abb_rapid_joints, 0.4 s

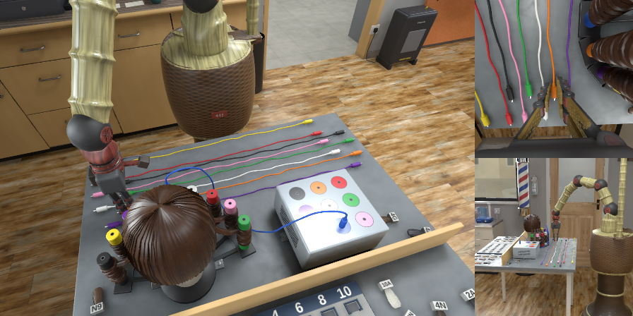R joints 31 29 42 74 -2 34 58, 552 -324 23, 0 -2 -100, 100 4 0, 13. Torso joints 232. Base. Camera 1037 -115 674, -66 14 -74, 23 97 -2
MoveAbsJ [31.4,28.6,41.5,74.4,-2.0,34.4,57.8], vmax, fine, tool0;
g_MoveTo 12.5;
Set_torso [231.6];
Set_base [0.0,0.0,0.0];

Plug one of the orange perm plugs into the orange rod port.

MoveAbsJ [31.5,28.0,41.2,74.6,-1.6,35.2,57.3], vmax, fine, tool0;
g_MoveTo 0.1;
